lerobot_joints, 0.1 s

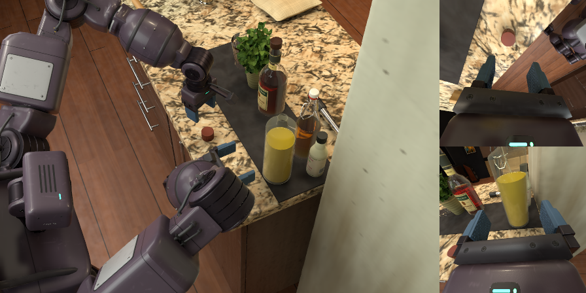R joints 134 23 -122 114 -158 97 -38, 646 59 143, 100 3 -1, 3 -100 1, 94. L joints 139 74 -127 107 116 -65 159, 629 276 136, -1 0 -100, -90 -43 1, 60. Torso joints 175. Camera 316 -601 1198, 23 55 -80, 91 -42 -3
{"right_j1.pos": 134.2, "right_j2.pos": 22.8, "right_j3.pos": -121.8, "right_j4.pos": 114.0, "right_j5.pos": -158.2, "right_j6.pos": 96.8, "right_j7.pos": -38.3, "right_grip.pos": 100, "left_j1.pos": 139.0, "left_j2.pos": 74.3, "left_j3.pos": -127.3, "left_j4.pos": 106.8, "left_j5.pos": 116.2, "left_j6.pos": -64.8, "left_j7.pos": 158.7, "left_grip.pos": 64, "t1.pos": 174.8}

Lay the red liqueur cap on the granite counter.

{"right_j1.pos": 134.0, "right_j2.pos": 22.6, "right_j3.pos": -121.9, "right_j4.pos": 113.6, "right_j5.pos": -158.3, "right_j6.pos": 96.7, "right_j7.pos": -38.2, "right_grip.pos": 100, "left_j1.pos": 138.8, "left_j2.pos": 74.1, "left_j3.pos": -127.2, "left_j4.pos": 106.6, "left_j5.pos": 116.2, "left_j6.pos": -64.7, "left_j7.pos": 158.6, "left_grip.pos": 64, "t1.pos": 174.8}
